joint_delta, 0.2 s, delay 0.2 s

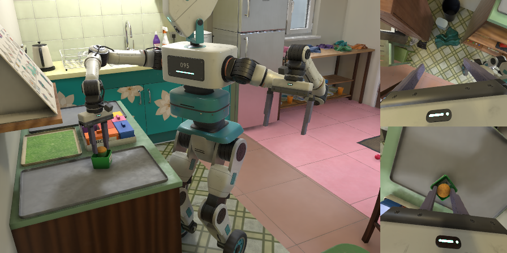R joints 102 25 -112 77 -75 77 -34, 540 -145 84, -1 0 -100, 99 -13 -1, 42. L joints 126 122 -84 128 -83 115 -172, 225 500 221, 26 0 -97, 0 -100 0, 128. Torso joints 333. Base. Camera 1271 870 675, -74 -56 -39, -60 80 -2

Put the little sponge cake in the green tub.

R478501492503480471505503 B500500500
